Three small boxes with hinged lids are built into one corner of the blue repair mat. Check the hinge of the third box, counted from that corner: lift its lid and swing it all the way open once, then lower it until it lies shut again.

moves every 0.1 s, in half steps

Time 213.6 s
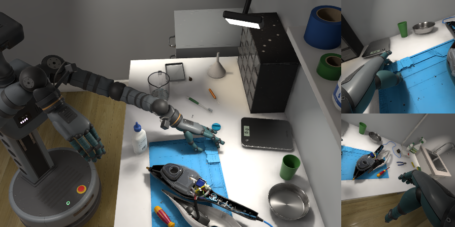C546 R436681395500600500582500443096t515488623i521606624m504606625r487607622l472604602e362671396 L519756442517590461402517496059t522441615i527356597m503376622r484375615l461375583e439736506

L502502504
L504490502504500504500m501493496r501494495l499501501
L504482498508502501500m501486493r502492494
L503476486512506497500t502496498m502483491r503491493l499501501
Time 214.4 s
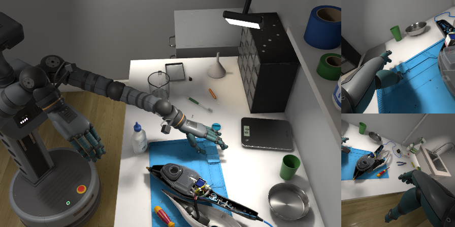C546 R436681395500600500582500443096t515488623i521606624m504606625r487607622l472604602e362671396 L521752437516595472402518506060t524438614i527356597m504369618r485370611l460377585e440727497

Lm500502501r500501501
Lm500501501
L496498500502502500500
L496500496506506497500
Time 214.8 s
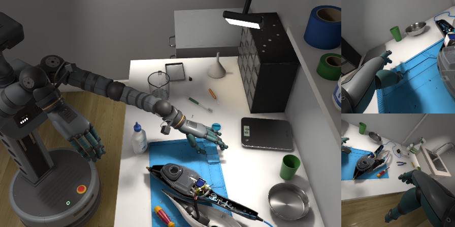C546 R436681395500600500582500443096t515488623i521606624m504606625r487607622l472604602e362671396 L521752437516595473402519507059t524438614i527356597m504371620r485371612l460377585e440727496

L493502491510512497500
L493506487514516495500
L493508485516520495500
L497512488516518495500
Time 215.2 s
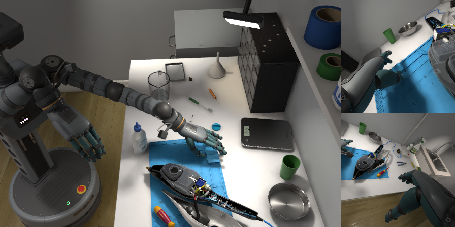C546 R436681395500600500582500443096t515488623i521606624m504606625r487607622l472604602e362671396 L520753434516597481404520521059t524438614i527356597m504371620r485371612l460377585e440725494

L499514494512514495500
L500514498
L502510502
L500508502
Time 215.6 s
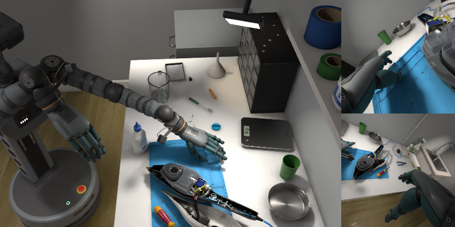C546 R436681395500600500582500443096t515488623i521606624m504606625r487607622l472604602e362671396 L521757433517597485406521528059t524438614i527356597m504371620r485371612l460377585e440725492

L498504502
L498504502
L498504502502500500500
hold
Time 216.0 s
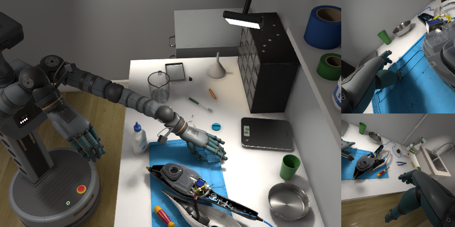C546 R436681395500600500582500443096t515488623i521606624m504606625r487607622l472604602e362671396 L521757433518597485406521528058t524437613i527356597m504371620r485371612l460377585e439725491

hold
Lm500511504r501511506
Lr502516509
Lm500510503r502516508
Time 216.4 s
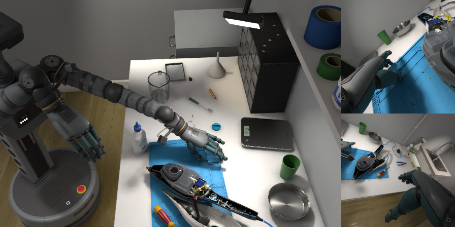C546 R436681395500600500582500443096t515488623i521606624m504606625r487607622l472604602e362671396 L521757433518597485406522528054t524437613i527356597m504380623r487383619l460377585e439725491

Lm500508501r501511504
Lm499510502
Lm499512502r500506501
Lm500514503r501508501
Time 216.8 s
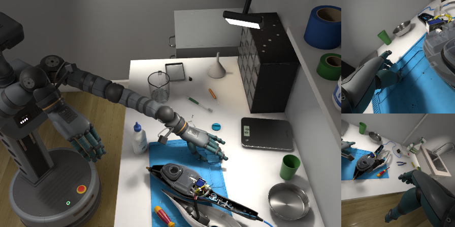C546 R437682395500600500582500443096t515488623i521606624m504606625r487607622l472604602e362671396 L522757433518597485407522528053t524438614i527356597m503383623r487389620l460377585e439724491

Lm501515503r501510502
Lm502516504r502511502
hold
hold
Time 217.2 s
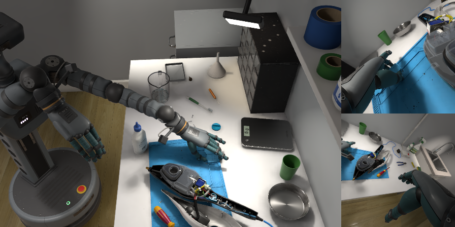C546 R437681395500600500582500443096t515488623i521606624m504606625r487607622l472604602e362671396 L522757433518597485407522528053t525439614i527356597m504386624r487392620l460377585e440724491

hold
hold
hold
hold
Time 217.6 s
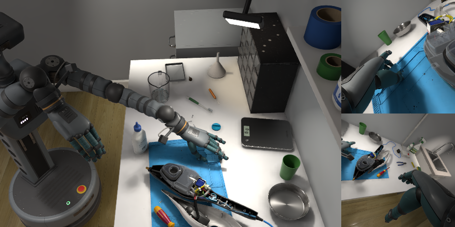C546 R436681395500600500582500443096t515488623i521606624m504606625r487607622l472604602e362671396 L522757433518597485407522528053t525439614i527356597m504386624r487393620l460377585e440724491

hold
hold
hold
hold
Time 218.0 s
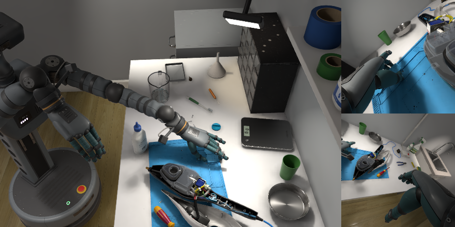C546 R436681395500600500582500443096t515488623i521606624m504606625r487607622l472604602e362671396 L522757433518597485407522528053t525439614i527356597m504386624r487393620l460377585e440724491

hold
hold
Lt503486490m501497499r500499501
Lt503485489m501496499r500501502
